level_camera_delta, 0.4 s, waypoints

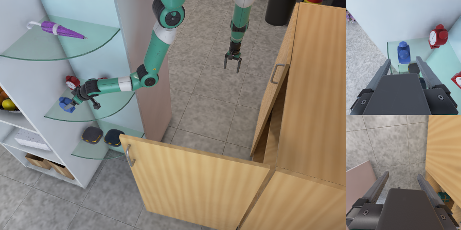R 346 1236 1334, -1 100 -6, 85 -3 -52, 80. L -539 954 837, -69 67 28, 38 0 93, 72. Base. Camera 1863, -3 79 61, 100 4 0

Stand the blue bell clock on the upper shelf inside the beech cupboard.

L448551522500500499500
